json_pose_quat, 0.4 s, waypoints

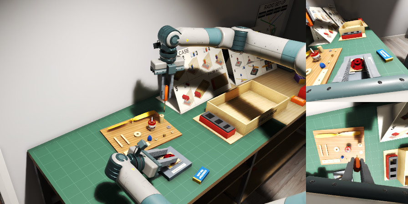R 631 -318 188, -1 1 -100, -76 -65 1, 20. L 547 -113 54, -47 -80 -37, -86 51 0, 45. Base. Camera 392 681 835, 23 -80 -56, -95 -31 5
{"right": {"position": [0.631, -0.318, 0.188], "rotation": [0.000, 0.908, -0.418, -0.008], "gripper": 0.020}, "left": {"position": [0.547, -0.113, 0.054], "rotation": [0.487, 0.411, -0.719, 0.277], "gripper": 0.045}, "base": [0.000, 0.000, 0.000]}

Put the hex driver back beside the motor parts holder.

{"right": {"position": [0.648, -0.359, 0.157], "rotation": [0.001, 0.935, -0.356, -0.004], "gripper": 0.000}}
